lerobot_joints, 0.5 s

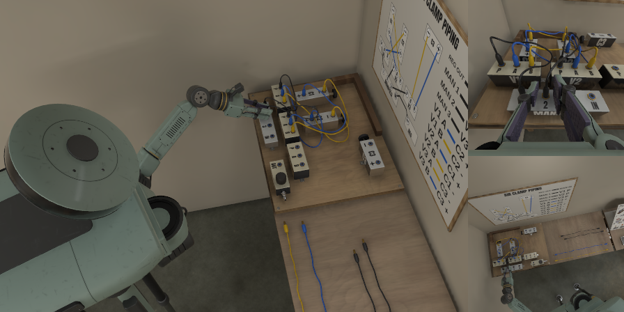R joints -101 63 68 95 81 62 36, 716 377 81, 82 -30 -49, -33 -94 4, 27. Torso joints 616. Base. Camera 244 -646 1326, 19 58 -80, 88 -45 -12
{"j1.pos": -100.7, "j2.pos": 62.9, "j3.pos": 67.9, "j4.pos": 95.3, "j5.pos": 81.3, "j6.pos": 62.4, "j7.pos": 36.0, "grip.pos": 23, "t1.pos": 616.0, "forward.pos": 0.0, "left.pos": 0.0, "turn_left.pos": 0.0}

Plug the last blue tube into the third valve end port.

{"j1.pos": -102.6, "j2.pos": 63.7, "j3.pos": 66.6, "j4.pos": 96.7, "j5.pos": 79.4, "j6.pos": 64.5, "j7.pos": 35.9, "grip.pos": 25, "t1.pos": 616.1, "forward.pos": -0.1, "left.pos": 0.0, "turn_left.pos": 0.0}
